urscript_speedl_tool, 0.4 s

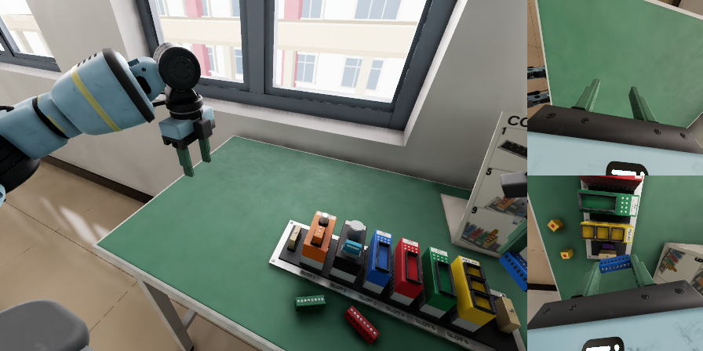R 387 309 185, -1 100 0, 14 0 99, 51. L -153 293 436, 0 100 1, 43 -1 90, 53. Base. Camera 440, 0 60 80, 100 0 0

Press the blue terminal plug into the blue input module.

speedl(in_tool([0.236, 0.028, -0.009, 0.00, 0.00, 0.41]), a=5) # right
rq_move(160) # right
speedl(in_tool([0.000, 0.000, 0.000, 0.00, 0.00, 0.00]), a=5) # left
rq_move(132) # left
set_base([0.000, 0.000, 0.000])
